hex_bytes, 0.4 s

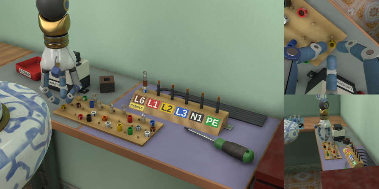R -209 486 867, 0 100 0, -92 0 38, 19, tips 0 -17 146, 15 9 146, -15 9 146. Base. Camera 1243, 0 48 88, 100 -1 0

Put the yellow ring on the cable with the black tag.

80B7F885F8028037E1DE0800800800800800800800800800800800800
